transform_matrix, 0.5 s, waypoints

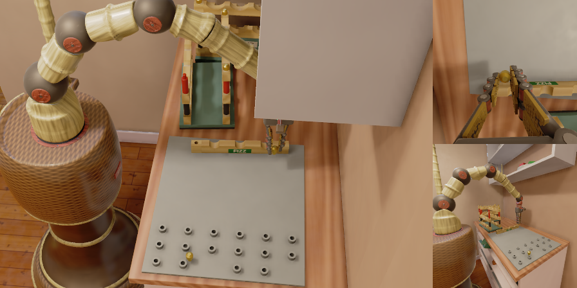R 716 111 114, 0 -1 -100, -98 -21 0, 20. Base. Camera 780 -1079 1484, -14 64 -76, 98 21 -1
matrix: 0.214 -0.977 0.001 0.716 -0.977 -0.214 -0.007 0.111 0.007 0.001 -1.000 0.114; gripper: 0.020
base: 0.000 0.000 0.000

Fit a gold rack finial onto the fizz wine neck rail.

matrix: 0.210 -0.978 0.006 0.740 -0.978 -0.210 0.003 0.191 -0.002 -0.007 -1.000 0.104; gripper: 0.000
